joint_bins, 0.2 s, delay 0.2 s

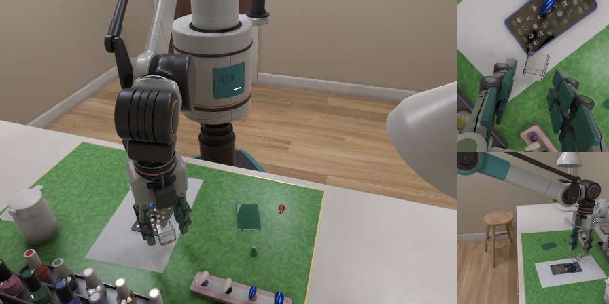R joints 30 73 116 -4 97 -29, 723 -427 61, -14 1 -99, 2 100 0, 49. Torso joints 104. Camera 1172 -508 545, -73 35 -59, 44 90 -2

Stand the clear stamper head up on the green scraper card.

128 135 131 128 128 128 105 128
